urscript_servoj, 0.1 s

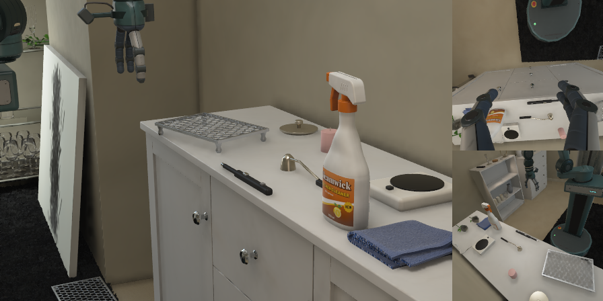R joints 67 -29 6 117 0 57 -125, 327 -292 275, 1 0 -100, 6 100 0, 90, tips 0 -53 123, 10 51 124, -10 51 124. Torso joints 738. Camera -81 -1583 505, 40 87 -27, 91 -42 -2
servoj([1.1689, -0.5135, 0.1031, 2.0440, 0.0054, 0.9889, -2.1740])
rq_move(39)
set_thumb([0.000, -0.053, 0.123])
set_index([0.010, 0.051, 0.124])
set_middle([-0.010, 0.051, 0.124])
set_torso([0.738])

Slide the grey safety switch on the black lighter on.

servoj([1.0879, -0.4826, 0.2373, 1.9924, 0.0221, 0.8849, -2.0126])
rq_move(74)
set_thumb([0.000, -0.046, 0.122])
set_index([0.010, 0.041, 0.123])
set_middle([-0.010, 0.041, 0.123])
